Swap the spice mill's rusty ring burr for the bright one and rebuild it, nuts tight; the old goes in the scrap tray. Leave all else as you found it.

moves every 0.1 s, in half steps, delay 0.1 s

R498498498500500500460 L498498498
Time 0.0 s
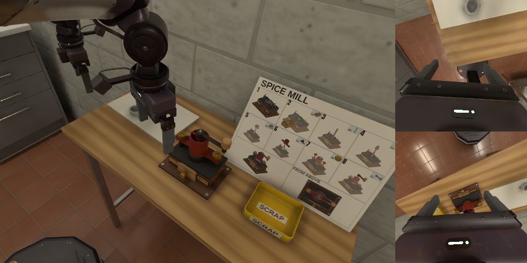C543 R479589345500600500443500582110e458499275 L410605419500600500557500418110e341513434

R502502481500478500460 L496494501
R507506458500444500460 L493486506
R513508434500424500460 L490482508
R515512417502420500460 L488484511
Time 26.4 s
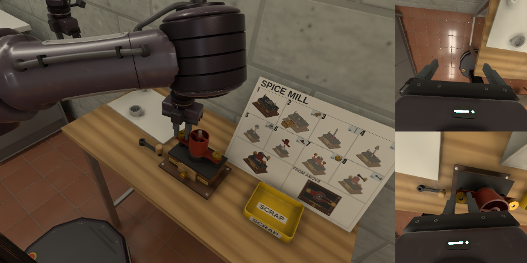C543 R493625381500600500596500473026e500524314 L385601464500600500580500440110e315513447

R498498498500382500500
R498498498500382500500
R498498498500384500500e501502504
R498498498500384500500
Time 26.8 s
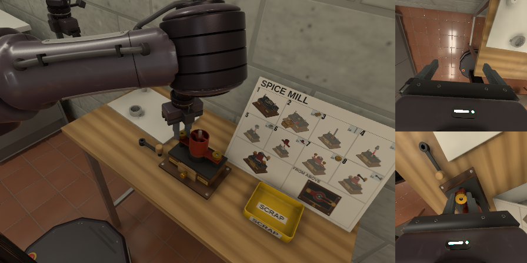C543 R493625381500600500581500559026e500523315 L385601464500600500580500440110e315513447

R498498498500384498500
R500498498500392498510
R500498498500434500509
R498500498500478500500
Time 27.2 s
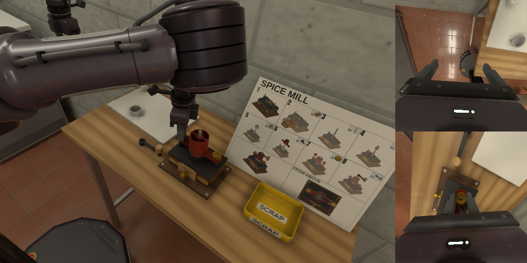C543 R493625381500600500507500600026e500523315 L385601464500600500580500440110e315513447

hold
R500498498
hold
hold
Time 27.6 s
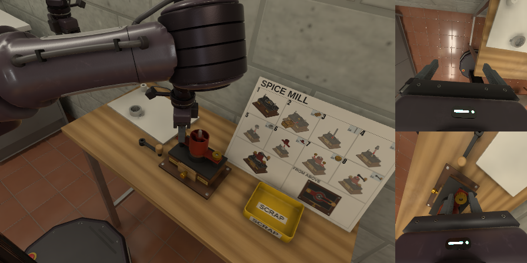C543 R493625381500600500497500600035e500522315 L384601464500600500580500440110e315513447

hold
R499500496500550500500
R499500496500600500500e502508500
R498500498502614500500
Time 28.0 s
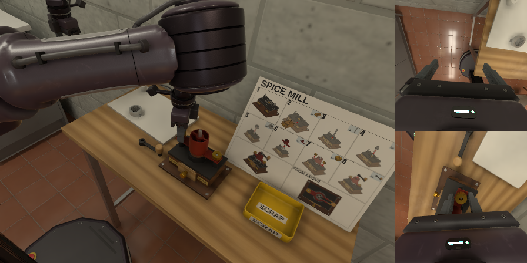C543 R493625381500600500524500597035e500523315 L384601464500600500580500440110e315513447

R498498500502614500500
R498498498500616502500
R500498498500618500500
R500498498500616500500e501506504
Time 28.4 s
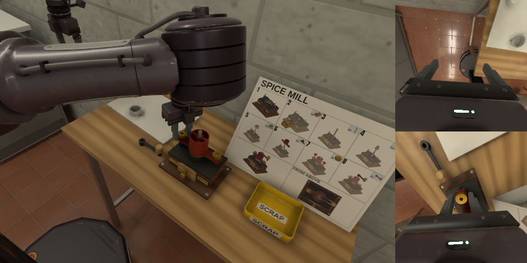C543 R493625381500600500591500542035e501526313 L384601464500600500580500440110e315513447

R498498498500616500500
R498498498500616500500
R498500498500616500500
R500500498500616500500
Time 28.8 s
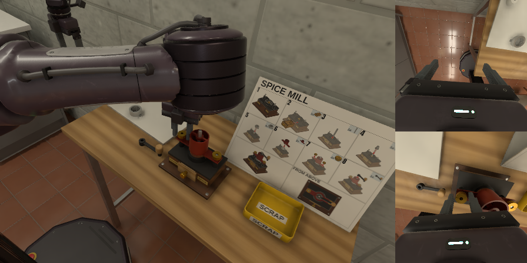C543 R493625381500600500584500446035e501530313 L384601464500600500580500440110e315513447

R500500498500616500500e502508500
R500498498500616500500
R498498498500616500500
R498500498500616500500e501502504
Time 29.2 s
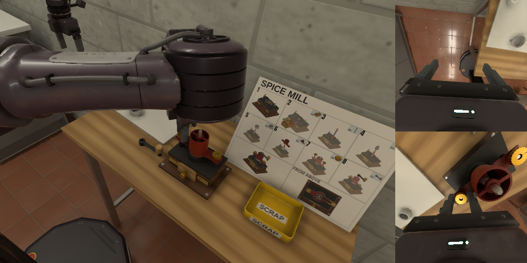C543 R493625381500600500521500402035e501532312 L385601464500600500580500440110e315513447

R498498498500616500500e500490508
R498498498500616500500
R498498498500616500500
R500500498500616500500e499494506
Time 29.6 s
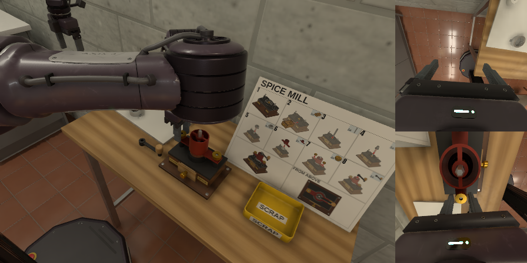C543 R493625381500600500429500430035e502533312 L384601464500600500580500440110e315513447

R500498498500616500500
R500496498500616500500e501504504
R497500497500608500483
R498500498500566500500
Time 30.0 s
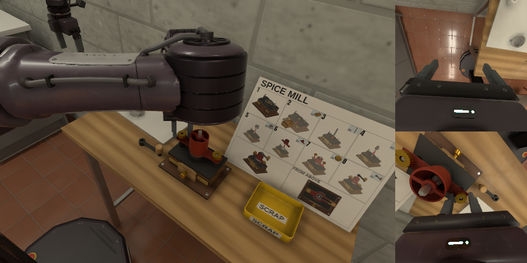C543 R493625381500600500400500500035e502532312 L385601464500600500580500440110e315513447

R498500498500522500500
hold
R498498498500492500500
R498498498500450500500e499488506
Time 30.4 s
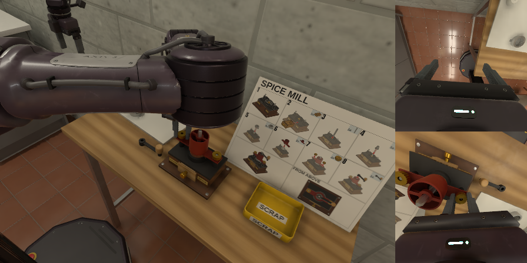C543 R493625381500600500402500518026e502533312 L385601464500600500580500440110e315513447

R498498498500406500500
R498498498500386500500
R498498498500384500500
R498498498500384500500e499488513
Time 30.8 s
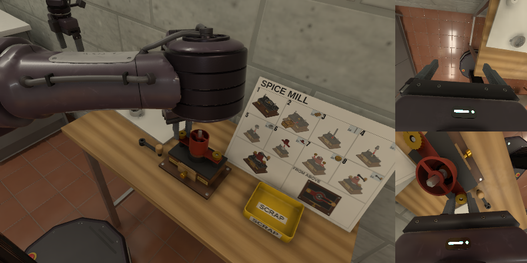C543 R493625381500600500413500450026e501531312 L385601464500600500580500440110e315513447

R498498498500384500500
R498498498500384500500e498484511
R498498498500384500500
R498498498500384500500
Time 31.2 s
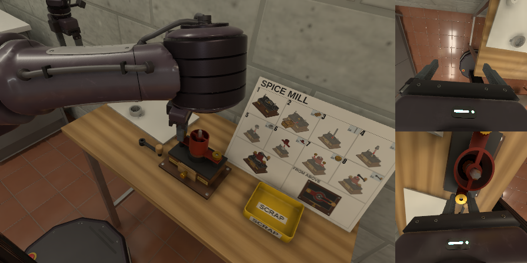C543 R494625381500600500496500400026e501528313 L385601464500600500580500440110e315513447

R498498498500384500500e498488511
R498498498500384500500
R497498497500384500500e497484513
R497498497502382500500
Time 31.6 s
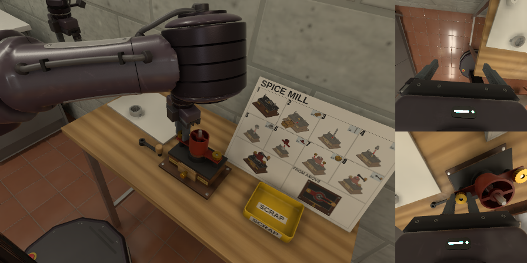C543 R493625381500600500567500426026e501526314 L385601464500600500580500440110e315513447

R497498497500382500500e499496506
R497498497500384498500
R497498497500384500500
R497498497500384500500e501506504
